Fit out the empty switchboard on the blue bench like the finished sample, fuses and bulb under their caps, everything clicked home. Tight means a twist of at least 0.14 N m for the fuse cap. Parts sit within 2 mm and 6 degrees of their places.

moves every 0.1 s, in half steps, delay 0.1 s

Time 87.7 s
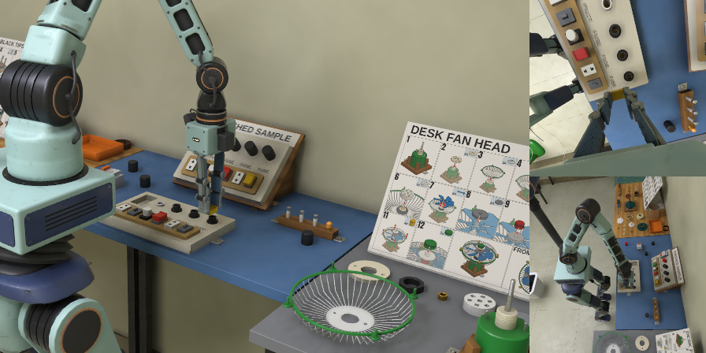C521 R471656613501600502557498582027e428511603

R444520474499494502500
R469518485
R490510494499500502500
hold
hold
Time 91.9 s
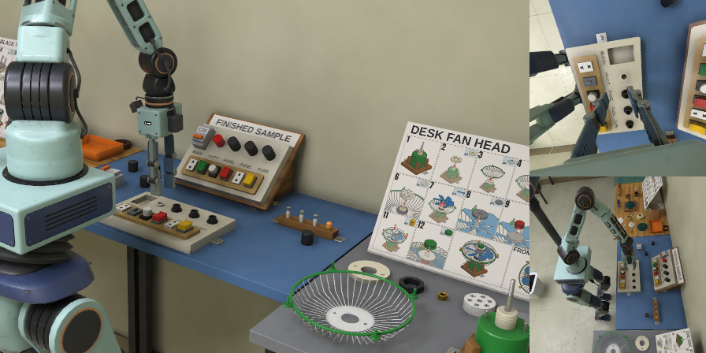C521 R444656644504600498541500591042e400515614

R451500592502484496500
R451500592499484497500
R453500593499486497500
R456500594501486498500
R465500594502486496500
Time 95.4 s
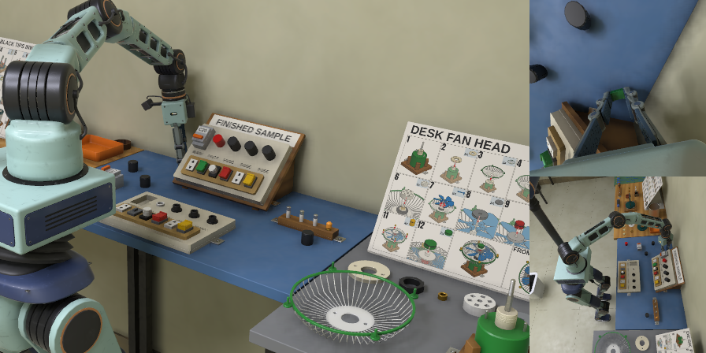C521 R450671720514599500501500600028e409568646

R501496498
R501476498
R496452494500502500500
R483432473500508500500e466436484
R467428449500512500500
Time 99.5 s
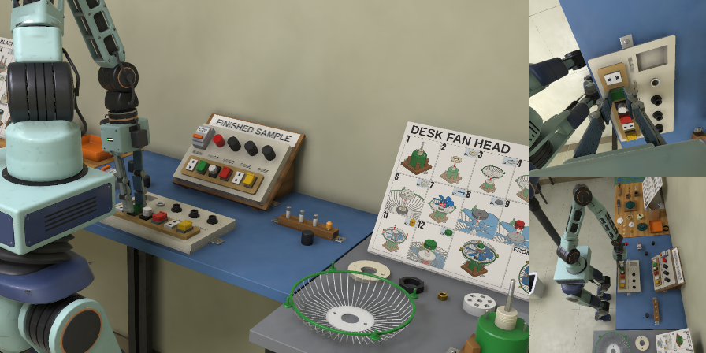C521 R431664629511599493555500583027e392516614

hold
hold
R500506500
R500496500
R500494500
hold
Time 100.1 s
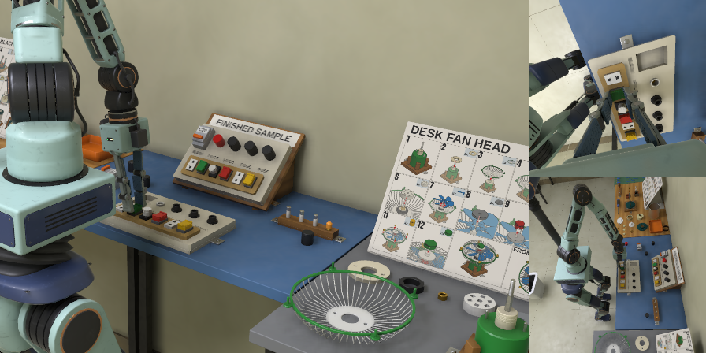C521 R431663629511599493555500584027e392515613

hold
R500496500500500500522
hold
hold
hold
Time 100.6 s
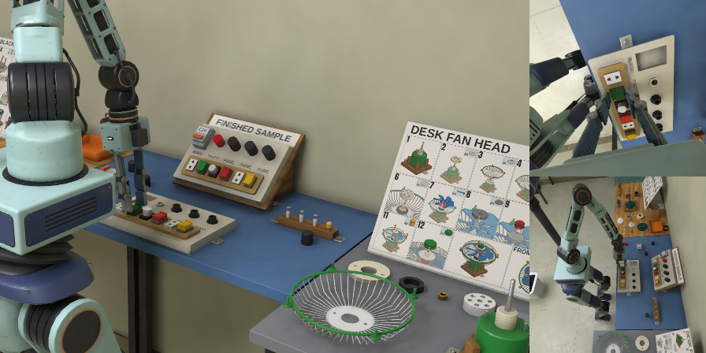C521 R431663629511599493555500584046e392515612

hold
hold
R499492502
R498474504
R490466524502500501500
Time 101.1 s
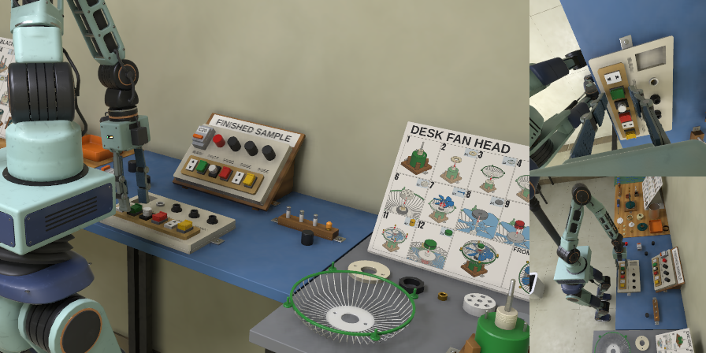C521 R431660630511599493555500584050e391514610

R476472557505498504500e474498489
R465482583503496508500e475510507
R458490595503496508500e482516516
R457492599505496509500e487520521
R457494599505494509500e489522526
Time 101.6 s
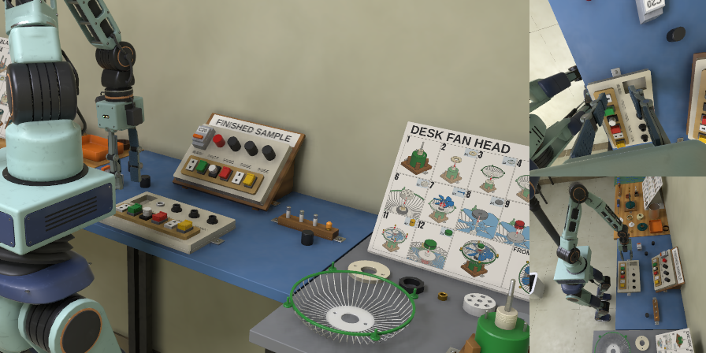C521 R422655651505600497552500585049e385516612

R458496600505494509500
R458496600507496509500
R456496601506496507500
R459500598503496503500
R462508586502496501500
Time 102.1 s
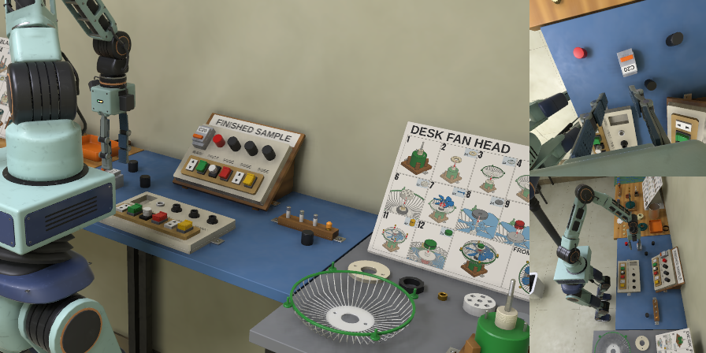C521 R410654678499600500548501588049e382525621

R474516563
R485514537
R494508515
hold
hold
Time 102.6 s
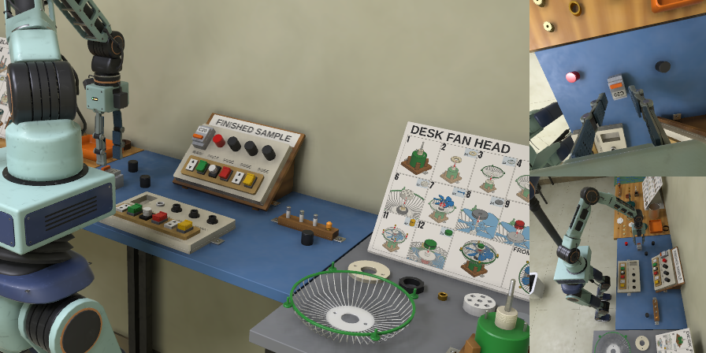C521 R406656687500600500547500588049e380531625

hold
R499510502
R499522502500498500500
R499534502
R499538502
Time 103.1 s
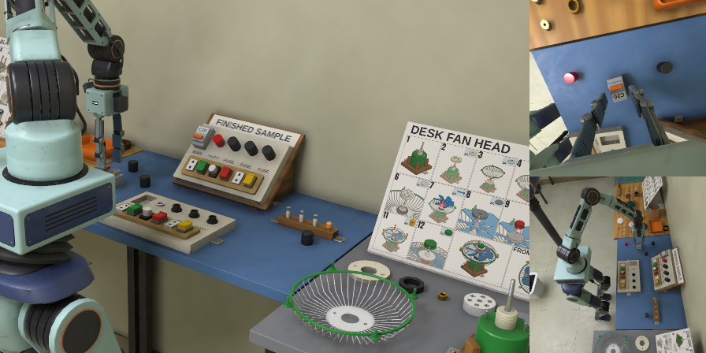C521 R406660687500600500547500588049e380533627

R500536500
R500528500
R501516498
hold
hold
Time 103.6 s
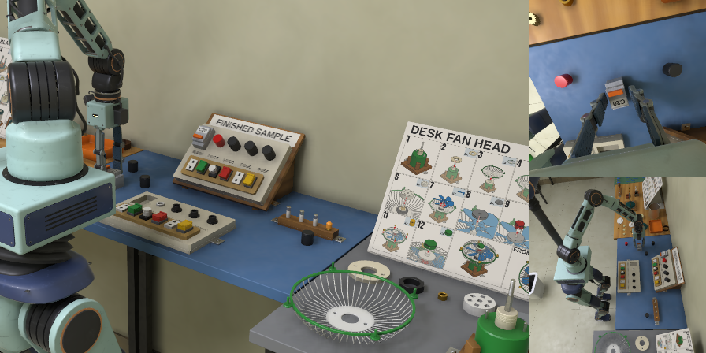C521 R406667687500600500547500588049e381536630

hold
R500500500500500500460
R500500500500500500460
R500500500500500500460
R500500500500500500460
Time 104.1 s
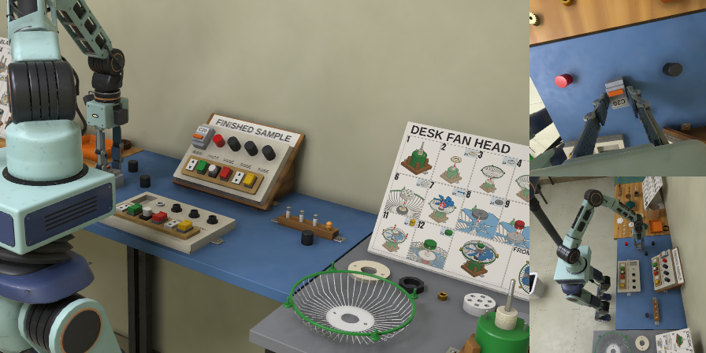C521 R406667687500600500547500588036e381536630

hold
hold
R500496500
R500478500500496500500
R503458497500488500500
